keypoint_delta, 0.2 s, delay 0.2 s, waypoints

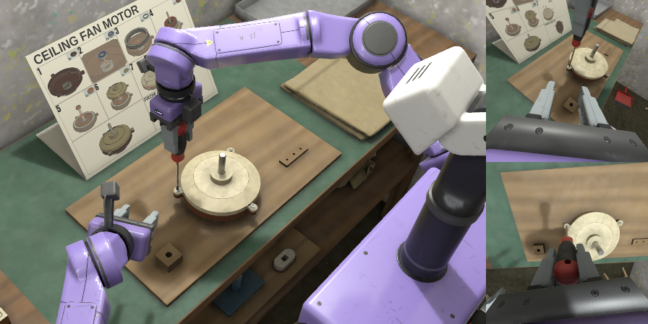R -58 884 815, 3 100 -2, 58 0 82, 33. L -114 897 637, 19 56 81, 97 -1 -22, 42. Base. Camera 1924, 6 75 65, 100 -8 0

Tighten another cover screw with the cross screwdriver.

R499503502517500527486500466 L500501500499499501499498501 B500500500
